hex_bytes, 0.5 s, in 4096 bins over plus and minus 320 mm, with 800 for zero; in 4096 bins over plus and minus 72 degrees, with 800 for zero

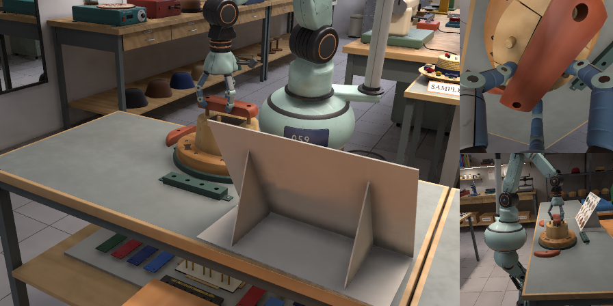R -17 408 1320, 2 100 3, -50 3 -87, 69, tips 0 -37 148, 38 24 148, -39 24 147. Base. Camera 591, 1 39 92, 100 -2 0

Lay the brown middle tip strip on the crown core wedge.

7FF8038338008008009E6800800800800800800800800800800800800
